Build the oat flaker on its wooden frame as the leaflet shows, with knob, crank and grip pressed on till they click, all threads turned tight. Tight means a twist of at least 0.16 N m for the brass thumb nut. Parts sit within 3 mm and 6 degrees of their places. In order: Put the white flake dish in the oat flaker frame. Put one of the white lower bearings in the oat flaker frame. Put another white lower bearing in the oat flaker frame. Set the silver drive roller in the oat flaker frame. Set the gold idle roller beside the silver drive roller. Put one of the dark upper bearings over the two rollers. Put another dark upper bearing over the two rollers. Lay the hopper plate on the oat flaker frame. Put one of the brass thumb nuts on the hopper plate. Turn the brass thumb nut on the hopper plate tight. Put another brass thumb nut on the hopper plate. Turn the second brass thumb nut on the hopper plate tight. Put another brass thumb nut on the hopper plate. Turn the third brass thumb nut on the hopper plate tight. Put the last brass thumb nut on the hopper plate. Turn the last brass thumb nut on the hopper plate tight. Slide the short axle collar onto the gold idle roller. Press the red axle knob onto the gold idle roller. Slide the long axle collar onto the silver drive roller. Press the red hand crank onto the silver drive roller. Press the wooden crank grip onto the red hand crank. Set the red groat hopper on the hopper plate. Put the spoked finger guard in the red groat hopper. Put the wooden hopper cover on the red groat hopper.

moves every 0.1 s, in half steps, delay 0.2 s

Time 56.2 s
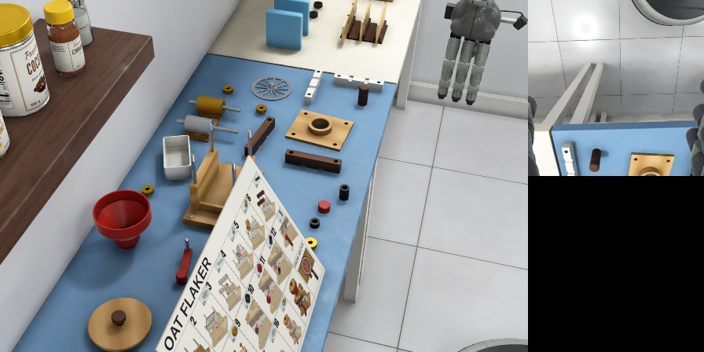C543 R609732588500600500463500407152t500408676i530590678m500590678r470590678e636587530

hold
B504500500
B515500500
B529500499
B541500498
B551500498
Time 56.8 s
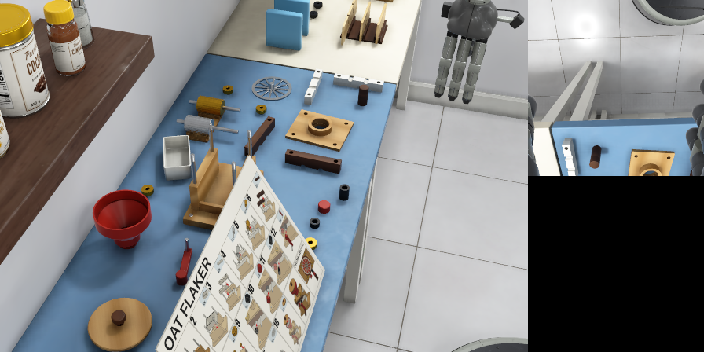C543 R604731591499600500463500407152t500408676i530590678m500590678r470590678e630587532

B557500498
B559500498
B557500498
B551500499
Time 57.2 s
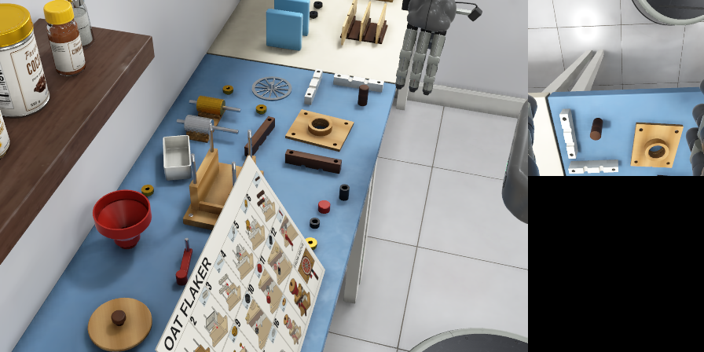C543 R582732600500600500462500407152t500408676i530590678m500590678r470590678e608587541

B542500499
B531500499
B517500499
hold
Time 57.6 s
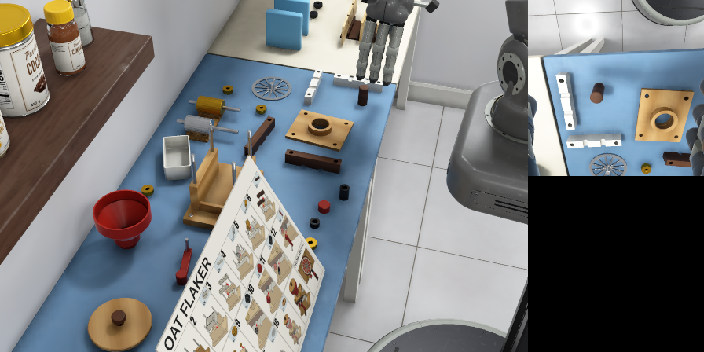C543 R564732608500600500462500407152t500408676i530590678m500590678r470590678e591587549

hold
hold
hold
hold
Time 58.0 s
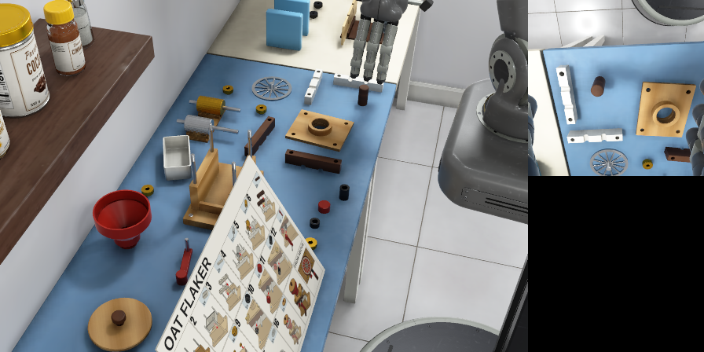C543 R564731608500600500462500408152t500408676i530590678m500590678r470590678e590587549

hold
hold
hold
hold
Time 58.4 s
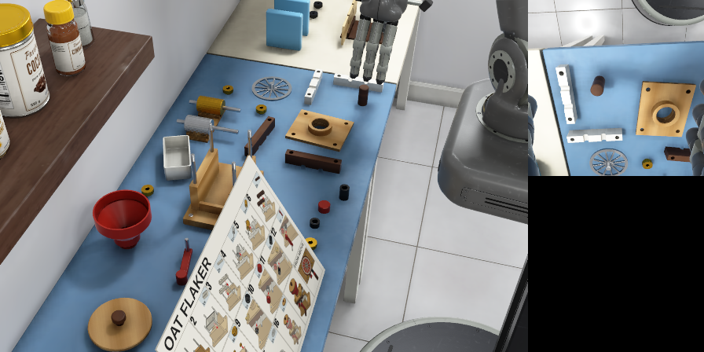C543 R564732608500600500462500408152t500408676i530590678m500590678r470590678e590587549

Ri500502499r500502499
Ri500511495r500511495
Ri500517491r500517491
Ri500523487r500523487
Ri500521487r500521487
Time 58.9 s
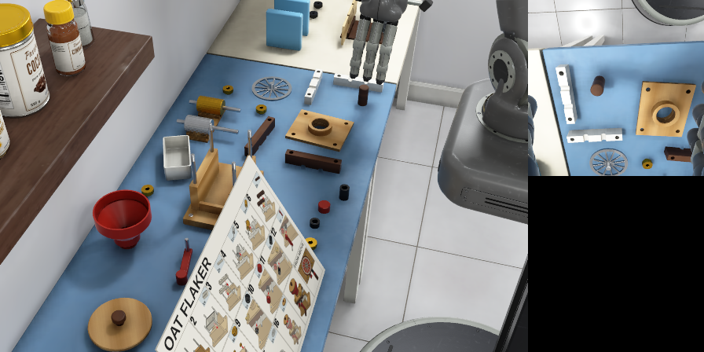C543 R564732608500600500462500407152t500408676i530599674m500590678r470599674e590587549

Ri500518487r500518487
hold
hold
Ri500503497r500503497
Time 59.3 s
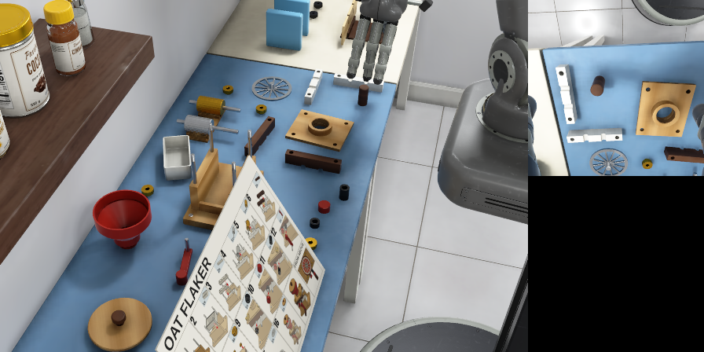C543 R564732608500600500462500407152t500407676i530622660m500590678r470622660e590587549

R491502496500510500500t500508500i500502498m500492500r500502498
R474504493497526499500t500512500i500502498m500488500r500502498
R453506490494544499500t500511500m500489500
R438510485493560497500t500509499m500490499
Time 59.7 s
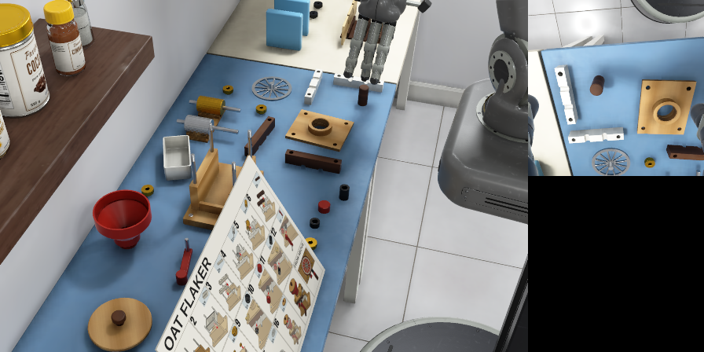C543 R561732607500600499454499411145t500414677i530622660m500582679r470622660e588588549

R430510483493568497500t500507499m500489499
R428512480492572495500t500507500m500489500
R426512481494572494500t500507500m500488500
R425512479496572493500t500507500m500488500
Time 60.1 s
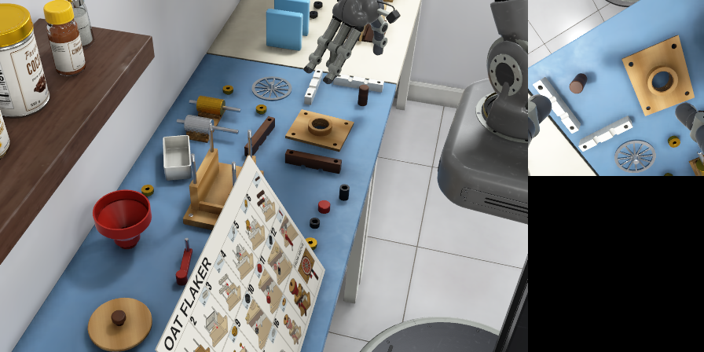C543 R546734603501600493416497445121t500424676i530622660m500568678r470622660e577592549

R425512479496572493500t500508500m500488500
R427512478496572493500t500508499m500488500
R427514478495572492500t500509499m500488500
R427514478496572491500t500509500m500488500
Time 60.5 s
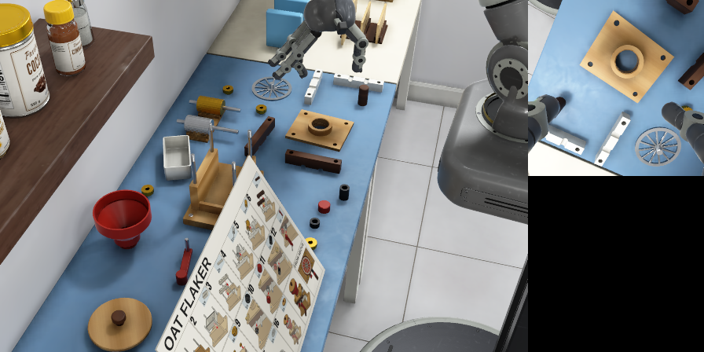C543 R530737599502599489400501498098t500433676i530622660m500554678r470622660e564597547

R427514478498572489500t500509500m500488500
R427514478498572489500t500510500m500488500
R428516477498572489500t500510500m500488500
R427516475498572489500t500510500m500488500e441536471
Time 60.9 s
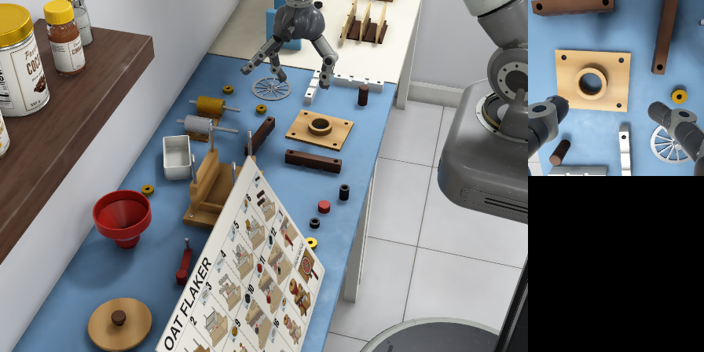C543 R514740594503599486415510552073t500443676i530622660m500540678r470622660e550604543

R427514475498572489500t500512500m500488500e443538467
R427514475500572488500t500512500m500488500
R429516474500572488500t500512500m500495500
R429516474500570488500t500512500m500495500
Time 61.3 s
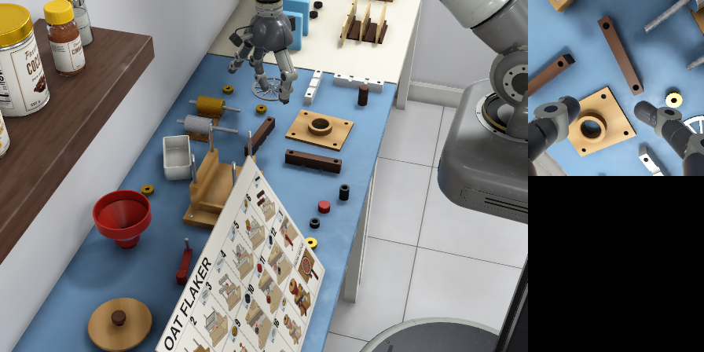C543 R497743588503598482457517589047t500455676i530622660m500525678r470622660e538613537

R429516474500570488500t500512500m500497500
R428514473501572487500t500512500
R430514472501572487500t500512500
R431514470501572487500t500503499m500494498
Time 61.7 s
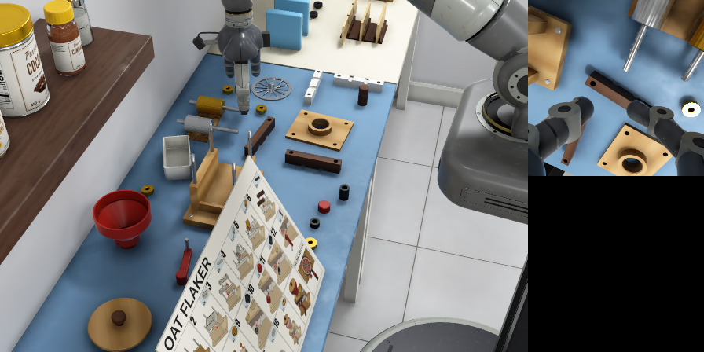C543 R482747582503598481512519597028t500469676i530622660m500520678r470622660e527623530

R428514470501572487500t500508497i500499500m500484494r500499500
R427514468501572487500t500502500i500503497m500499500r500503497
R434514471501570487500t500507498i500502498m500494498r500502498
R443514475501572487500t500500501i500506495m500509503r500506495
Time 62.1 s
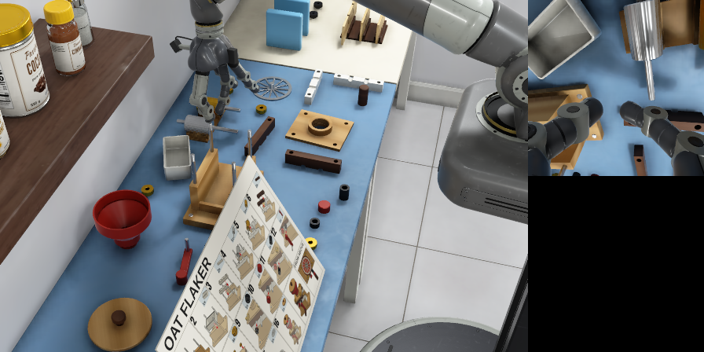C543 R466750576503598480563514576011t500477675i530619662m500511675r470619662e520635523

R454516480501570487500t500501501i500503497r500503497
R467518486500568486500i500505496r500505496
R479516490500558488500
R492512495500542493500
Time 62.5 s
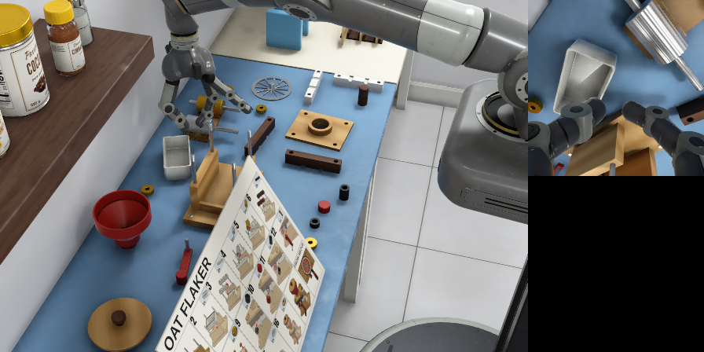C543 R455753571503598479594504533017t500478675i530622659m500518678r470622659e515646520

R499506498500524496500i500501499
R500502500499510498500
hold
R500500500
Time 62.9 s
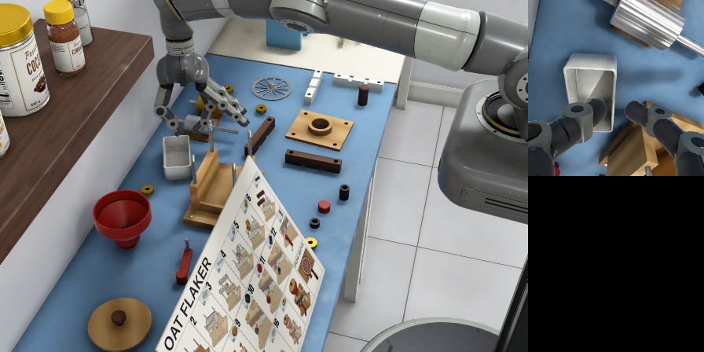C543 R454755570503597478599499511018t500478676i530624657m500519678r470624657e515649519

hold
R500510500
R500526500
R502536499
R501534497
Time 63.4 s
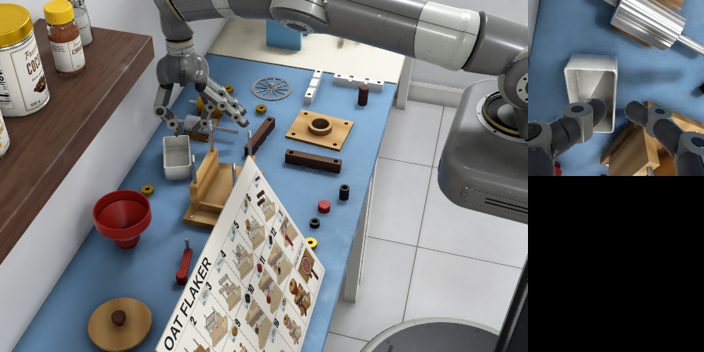C543 R454757570503597478599500512018t500478676i530625657m500519678r470624657e514651520

R502528499501498502500
R502524499
R502516499
hold
